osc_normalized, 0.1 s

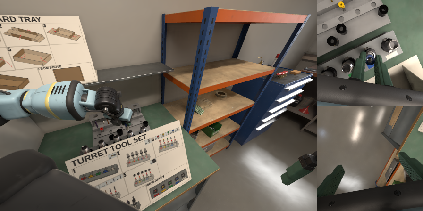R 319 -280 304, 0 1 -100, 17 99 1, 110. L 441 322 201, 39 5 -92, 14 -99 0, 18. Base. Camera 114 30 605, 76 28 -58, 34 -94 0

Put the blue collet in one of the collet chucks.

[0.000, 0.000, 0.000, 0.000, 0.000, 0.000, -1.00, -0.031, -0.007, -0.021, 0.010, 0.008, -0.037, 1.00, 0.000, 0.000, 0.000]
